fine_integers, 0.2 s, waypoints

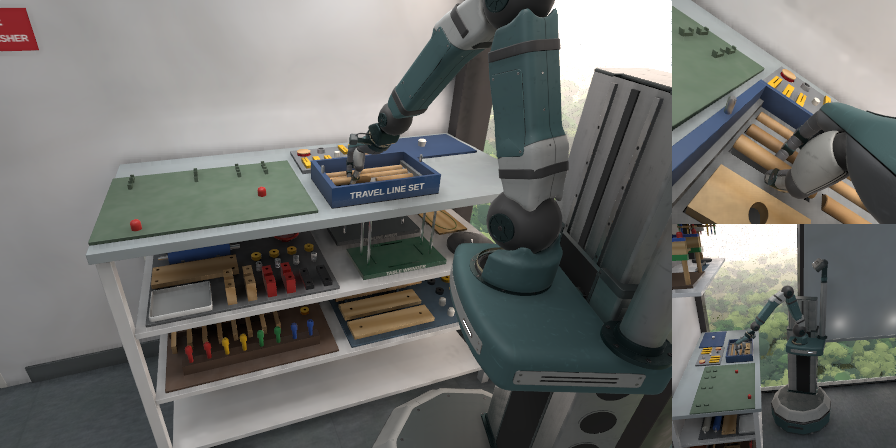R 343 -410 32, 21 0 -98, 31 -95 7, 4, tips 15 33 124, 16 61 125, 7 45 63. Base. Camera 359 610 460, 2 -87 -49, -100 -3 1
34321,-40973,3177,30450,5043,3202,450,1531,3331,12430,1580,6077,12493,654,4485,6306,0,0,0

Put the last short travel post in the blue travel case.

34316,-40970,3178,30495,5077,3023,636,1544,3122,12439,1580,6304,12497,651,4494,6308,-2,0,0
